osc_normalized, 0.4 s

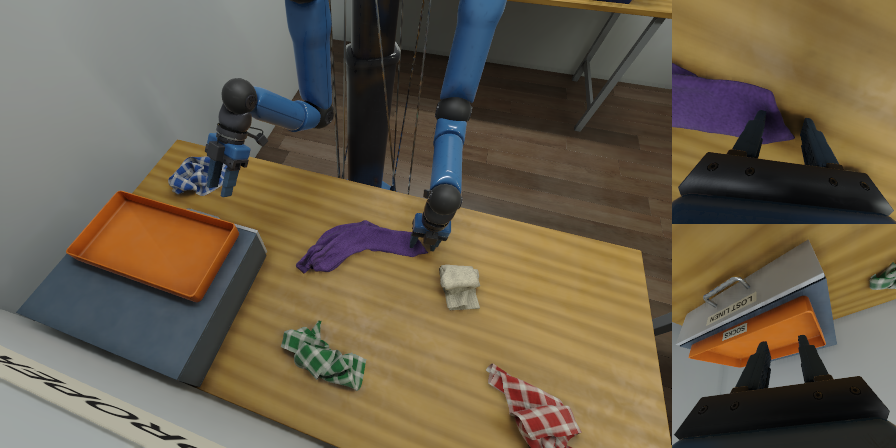R 339 -487 256, 43 -45 -79, 72 69 0, 40. L 465 36 15, -2 -5 -100, 33 94 -6, 50. Base. Camera 900 -262 885, -54 5 -84, 16 99 -4

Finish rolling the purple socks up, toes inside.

[0.000, 0.000, 0.000, 0.000, 0.000, 0.000, 0.15, -0.012, -0.025, -0.023, 0.002, 0.000, -0.006, 0.01, 0.000, 0.000, 0.000]
